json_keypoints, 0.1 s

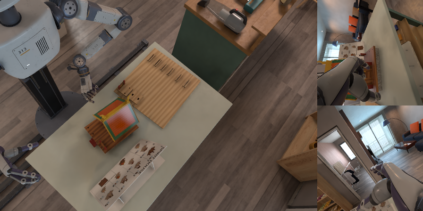R 507 -299 619, 60 74 -30, 80 -58 14, 96, tips 15 -12 123, 21 106 124, 4 106 125, -13 107 122, -28 104 102. L 285 137 110, 55 25 -79, -46 89 -4, 50, tips 15 -2 125, 15 -92 125, 6 -44 74, -10 -40 66, -21 -39 60. Base. Camera 838 -230 1581, -15 36 -92, 76 64 13
{"right": {"points": [435.6, -388.3, 654.9, 460.8, -265.1, 610.8, 553.5, -332.9, 627.1], "thumb": [14.9, -12.0, 123.1], "index": [21.1, 105.6, 124.2], "middle": [3.9, 106.3, 125.3], "ring": [-12.5, 106.7, 121.6], "little": [-28.1, 104.4, 102.2]}, "left": {"points": [218.3, 106.8, 205.1, 268.3, 168.5, 108.5, 300.8, 106.0, 111.1], "thumb": [14.9, -2.1, 124.7], "index": [14.7, -91.6, 125.5], "middle": [5.7, -43.6, 74.1], "ring": [-9.7, -40.4, 65.8], "little": [-21.5, -38.8, 59.8]}, "base": [0.0, 0.0, 0.000]}

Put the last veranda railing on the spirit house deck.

{"right": {"points": [435.7, -388.4, 654.7, 461.0, -265.2, 610.5, 553.7, -333.0, 626.7]}, "left": {"points": [218.1, 167.4, 196.2, 279.2, 224.0, 103.0, 303.3, 158.4, 105.2], "thumb": [15.0, -1.8, 124.6], "index": [14.7, -92.5, 125.4], "middle": [6.2, -43.5, 73.6], "ring": [-9.7, -40.5, 65.7], "little": [-21.3, -38.8, 59.8]}, "base": [0.0, 0.2, 0.001]}
